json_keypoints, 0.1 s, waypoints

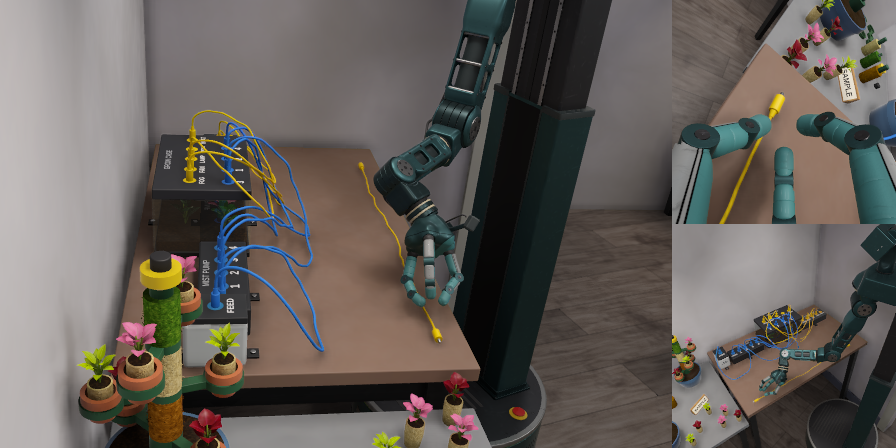R 416 358 833, 37 73 -57, 93 -30 22, 28, tips 0 -22 152, 19 11 153, -19 11 153. Base. Camera 1144 1231 1529, -45 -77 -45, -88 47 8
{"arm": {"points": [370.8, 270.8, 901.8, 393.3, 365.4, 827.5, 437.7, 351.1, 838.1], "thumb": [0.0, -22.1, 152.5], "index": [19.0, 11.0, 152.6], "middle": [-19.5, 11.2, 152.6]}, "base": [0.0, 0.0, 0.000]}

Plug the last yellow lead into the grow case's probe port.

{"arm": {"points": [371.5, 268.7, 895.2, 389.0, 364.7, 821.4, 433.6, 356.4, 836.6], "thumb": [0.0, -22.6, 153.1], "index": [18.9, 10.7, 152.5], "middle": [-19.6, 11.6, 152.7]}, "base": [-0.2, 0.0, -0.001]}
